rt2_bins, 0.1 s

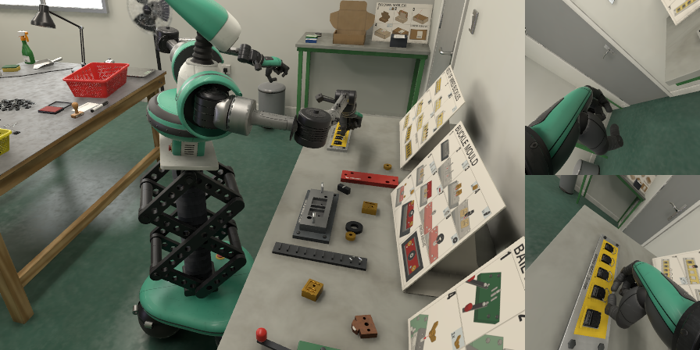R 590 26 31, 0 2 -100, 63 77 2, 0, tips 17 37 107, 18 57 108, 7 43 74, -10 40 66, -22 40 59. L 442 468 129, 37 24 -90, -92 -4 -39, 14, tips 17 -27 106, 17 -67 108, 6 -44 74, -10 -40 66, -21 -39 60. Base. Camera -50 -1347 731, 19 84 -51, 98 -22 -1

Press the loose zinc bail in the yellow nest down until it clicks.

0 128 128 128 128 128 137 255 128 128 128 128 128 128 128 128 128 128 128 128 128 128 128 128 128 128 128 128 128 218 128 128 128 128 128 128 128 128 128 128 128 128 128 128 128 128 128 128
